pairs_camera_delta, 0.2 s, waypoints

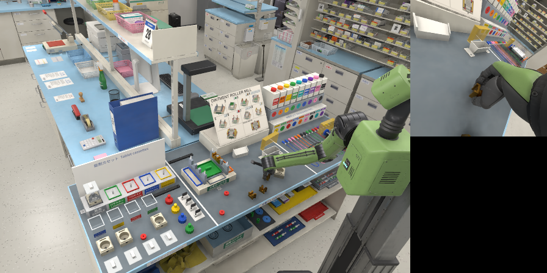R 355 233 1727, -6 78 62, 51 -51 69, 20, tips 15 28 124, 24 63 125, 6 63 125, -10 41 58. Base. Camera 1209, 5 -81 -58

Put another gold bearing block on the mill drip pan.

position x=-9 y=-22 z=-4 rotation rx=-0.8 ry=+0.0 rz=-0.2 grip=-15 thumb thumb_x=+2 thumb_y=+19 thumb_z=-6 index index_x=-1 index_y=-8 index_z=-3 middle middle_x=-1 middle_y=-10 middle_z=-4 ring ring_x=+0 ring_y=+1 ring_z=-1 | base forward=+0 left=+0 turn_left=+0.1
